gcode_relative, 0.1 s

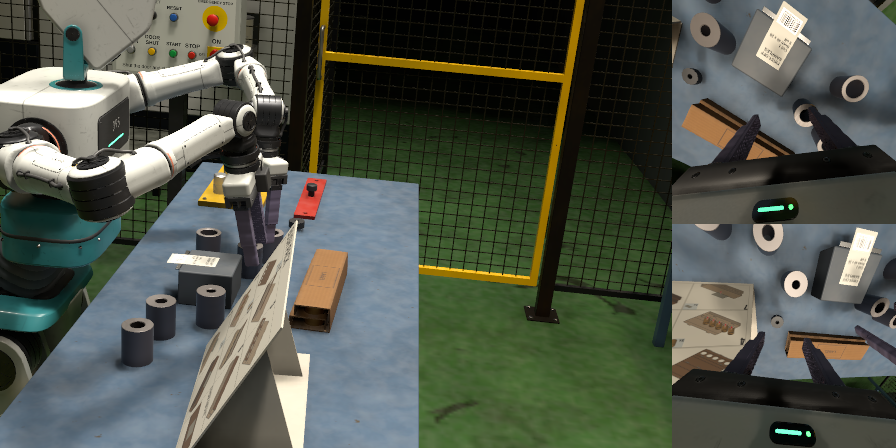R 462 -171 182, 17 16 -97, 4 99 17, 70. L 428 71 125, -3 -4 -100, -65 76 -1, 90. Base. Camera 672 -1756 825, -4 94 -34, 99 7 8

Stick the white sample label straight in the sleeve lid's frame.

T1 G91 G1 X-12.9 Y-16.4 Z6.9 A-1.6 B1.6 C0.4 S70.5
T2 G91 G1 X-21.3 Y-11.0 Z0.7 A0.3 B-0.6 C-5.7 S90.4
